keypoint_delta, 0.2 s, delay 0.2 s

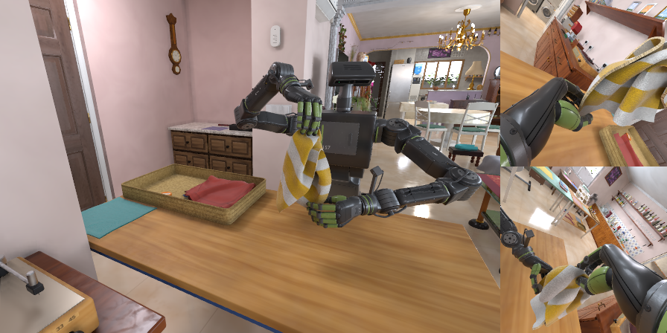R 169 123 703, 2 96 -29, 51 -26 -82, 2, tips 15 36 124, 28 52 126, 4 54 125, -13 47 121, -27 49 109. L 185 340 678, -89 9 45, 45 -1 89, 18, tips 15 -28 124, 21 -63 125, 4 -61 125, -13 -58 122, -28 -66 109. Base. Camera 1295, 0 31 95, 100 1 0

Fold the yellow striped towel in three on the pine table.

R500500500502498496498501504t504531486i491484492m501491495r500500500l500500500 L500500500494500486507500513t500492500i500508500m500508500r500509499l500510500 B500500500
